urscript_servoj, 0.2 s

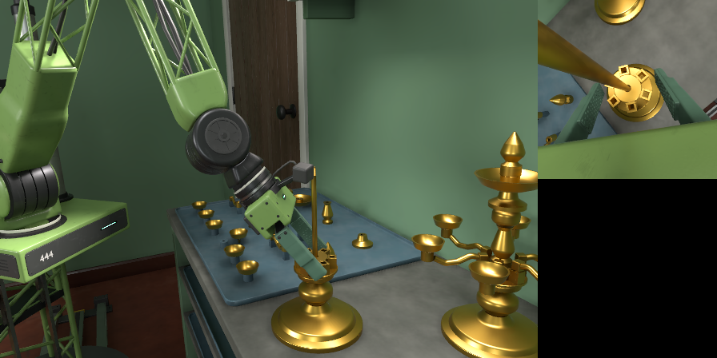R joints 13 34 121 121 19 -144, 852 -113 877, 60 15 -78, 24 -97 0, 79. Torso joints 538. Base. Camera 1014 -697 1170, -37 89 -25, 93 37 -5
servoj([0.2255, 0.5960, 2.1065, 2.1184, 0.3336, -2.5151])
rq_move(60)
set_torso([0.538])
set_base([0.000, 0.000, 0.0000])

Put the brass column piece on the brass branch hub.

servoj([0.2277, 0.5858, 2.1129, 2.1062, 0.3326, -2.5042])
set_base([0.000, 0.000, 0.0001])
